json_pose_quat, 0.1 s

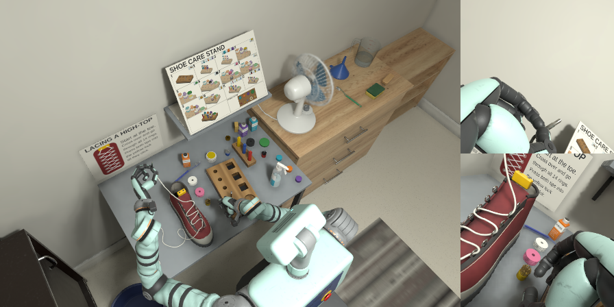R 451 -21 144, 11 26 -96, 99 -6 10, 7, tips 15 26 90, 15 53 92, 5 37 62. L 569 178 552, 39 -92 7, -91 -40 -9, 0, tips 16 -32 91, 16 -44 92, 5 -38 54. Base. Camera -18 365 1505, 42 -36 -83, -62 -78 3
{"right": {"position": [0.451, -0.021, 0.144], "rotation": [0.056, -0.715, -0.685, -0.131], "gripper": 0.007, "thumb": [0.015, 0.026, 0.090], "index": [0.015, 0.053, 0.092], "middle": [0.005, 0.037, 0.062]}, "left": {"position": [0.569, 0.178, 0.552], "rotation": [0.376, 0.553, -0.400, 0.627], "gripper": 0.000, "thumb": [0.016, -0.032, 0.091], "index": [0.016, -0.044, 0.092], "middle": [0.005, -0.038, 0.054]}, "base": [0.000, 0.000, 0.000]}

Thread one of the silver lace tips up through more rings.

{"right": {"position": [0.451, -0.022, 0.144]}, "left": {"position": [0.569, 0.202, 0.533], "rotation": [0.334, 0.564, -0.462, 0.598], "thumb": [0.016, -0.036, 0.089], "index": [0.017, -0.039, 0.089], "middle": [0.005, -0.037, 0.055]}}
